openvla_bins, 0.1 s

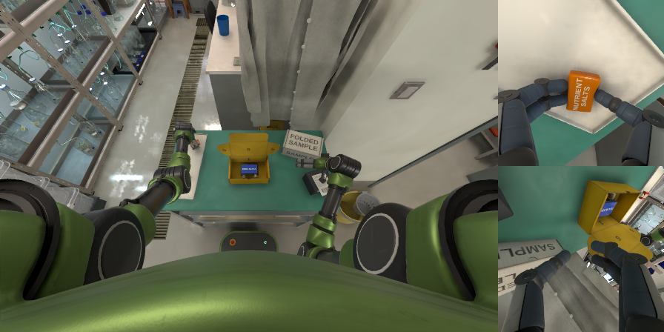R 253 -17 811, -65 -7 76, -76 6 -65, 30, tips 0 -24 146, 12 23 147, -12 23 147. L -344 -140 1057, 5 43 90, -45 -80 40, 34, tips 0 26 130, 12 -25 131, -12 -25 131. Base. Head 0 63. Camera 887, 0 -45 -89

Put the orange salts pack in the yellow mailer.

128 128 128 128 128 128 61 128 128 128 128 128 128 128 128 128 128 128 128 128 128 128 51 128 127 128 128 129 128 128 129 128 128 128 128 128 128
